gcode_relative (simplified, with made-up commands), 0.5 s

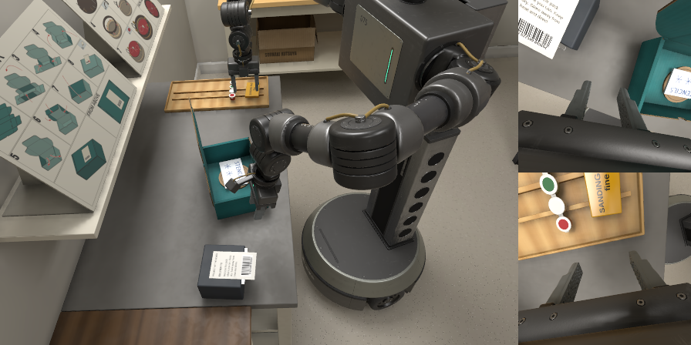R 389 -391 104, 0 0 -100, -96 30 0, 71. L 538 183 142, 20 -9 -98, -9 -99 8, 40. Base. Camera 677 764 943, -17 -65 -74, -95 32 -6

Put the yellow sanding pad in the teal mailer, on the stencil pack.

T1 G91 G1 X-41.4 Y-80.9 Z-15.1 A0.0 B0.2 C-3.5 S71.4
